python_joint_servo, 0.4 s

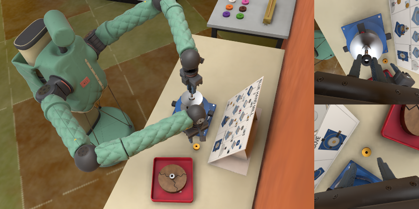R joints 102 33 -94 81 99 -93 -95, 910 -172 108, 0 0 -100, -61 -79 0, 53. L joints 122 21 -107 83 119 -89 118, 827 1 258, 0 1 -100, 87 -49 0, 24. Torso joints 443. Base. Camera 1124 -789 1288, -33 50 -80, 91 40 -12
right.servo_j([1.780, 0.584, -1.649, 1.408, 1.727, -1.629, -1.664])
right.gripper.move(0.053)
left.servo_j([2.132, 0.366, -1.872, 1.444, 2.081, -1.561, 2.054])
left.gripper.move(0.024)
torso.move(0.443)
base.move(0.000, 0.000, 0.000)

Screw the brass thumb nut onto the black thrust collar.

right.servo_j([1.713, 0.598, -1.663, 1.428, 1.682, -1.567, -1.802])
left.servo_j([2.126, 0.369, -1.873, 1.453, 2.076, -1.552, 2.059])
left.gripper.move(0.000)
torso.move(0.444)
base.move(0.000, 0.000, -0.001)
